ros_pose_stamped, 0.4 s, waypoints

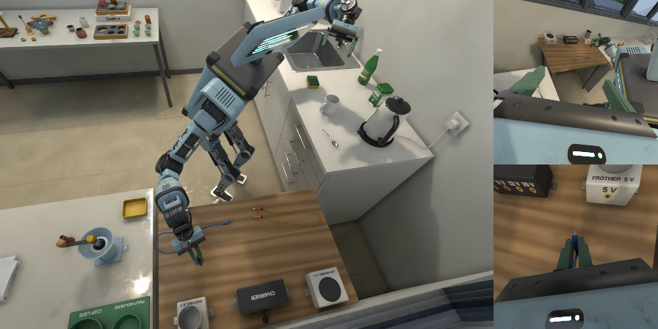R 289 -760 67, 58 -31 -75, -48 -88 0, 10. L 414 199 494, 9 -92 -39, -99 -13 8, 110. Base. Camera 491 -896 1044, -21 53 -82, 89 46 7
right_pose: {position: {x: 0.2892, y: -0.7599, z: 0.0672}, orientation: {x: 0.908, y: -0.230, z: 0.341, w: 0.085}}
right_gripper: {position: 0.0105}
left_pose: {position: {x: 0.4142, y: 0.1991, z: 0.4940}, orientation: {x: 0.641, y: -0.532, z: 0.394, w: 0.389}}
left_gripper: {position: 0.1100}
base: {forward: 0.0000, left: 0.0000, turn_left: 0.000}

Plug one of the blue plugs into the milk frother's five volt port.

right_pose: {position: {x: 0.2871, y: -0.8061, z: 0.0532}, orientation: {x: 0.863, y: -0.363, z: 0.325, w: 0.134}}
right_gripper: {position: 0.0000}
left_pose: {position: {x: 0.4142, y: 0.1991, z: 0.4941}, orientation: {x: 0.641, y: -0.532, z: 0.393, w: 0.389}}
base: {forward: -0.0003, left: 0.0002, turn_left: -0.001}
